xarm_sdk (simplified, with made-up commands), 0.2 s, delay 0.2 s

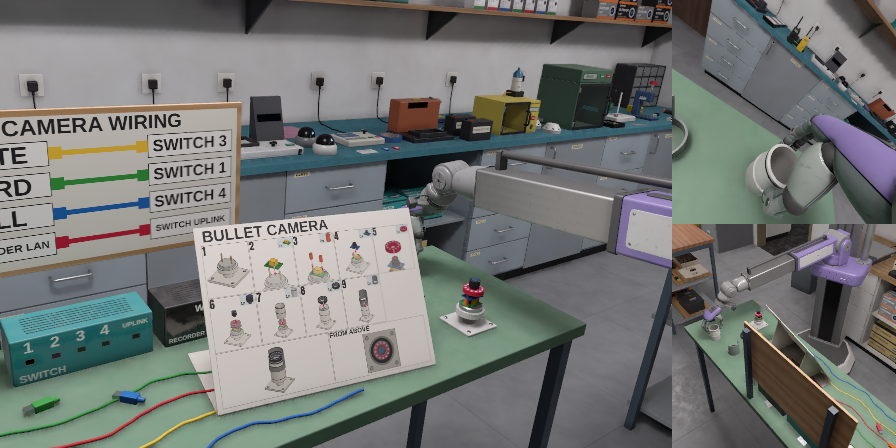R 838 -360 63, 0 0 -100, 87 -50 0, 56, tips 15 10 122, 24 79 123, 6 82 123, -8 32 78, -18 32 70. Base. Camera 300 890 604, 47 -81 -35, -85 -53 8
arm.set_servo_cartesian([838.0, -360.3, 62.7, -180.0, -0.1, 60.1])
arm.set_gripper_position(508)
arm.move_thumb(15.1, 10.1, 121.8)
arm.move_index(23.8, 79.3, 122.6)
arm.move_middle(6.0, 82.2, 122.7)
arm.move_ring(-8.5, 31.7, 78.2)
arm.move_little(-18.0, 32.3, 70.2)
base.move(0.0, 0.0, 0.0)

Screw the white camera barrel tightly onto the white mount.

arm.set_servo_cartesian([838.1, -360.3, 62.7, -180.1, -0.1, 60.0])
arm.set_gripper_position(463)
arm.move_thumb(15.1, 10.3, 121.9)
arm.move_index(23.8, 78.3, 122.6)
arm.move_middle(6.0, 74.1, 122.7)
arm.move_ring(-8.5, 31.4, 77.4)
arm.move_little(-18.3, 32.5, 70.4)
